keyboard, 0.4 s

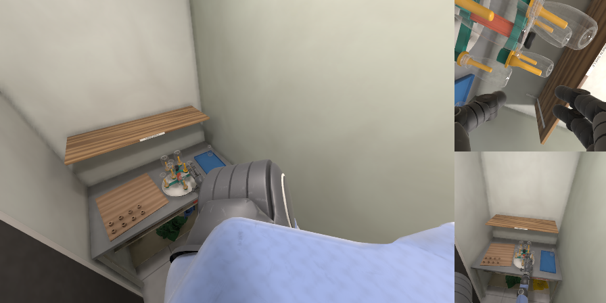R -243 766 771, -56 -9 82, -26 -93 -27, 70, tips 0 -47 177, 15 45 178, -15 46 178. Base. Head -77 38. Camera 1760, 0 62 79, 100 0 0

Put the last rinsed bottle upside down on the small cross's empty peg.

> d26 f23 w72 k17 j23
